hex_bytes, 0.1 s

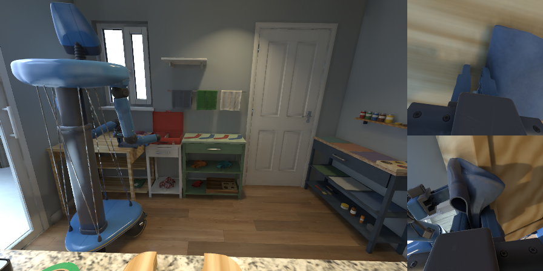R -657 538 1593, -94 34 7, 34 94 -3, 22. L -817 537 1598, 1 99 14, 100 -1 1, 17. Base. Camera 1319, 1 26 96, 100 -2 0

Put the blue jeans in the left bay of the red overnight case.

800800800800800800FFF800800800800800800D10800800800
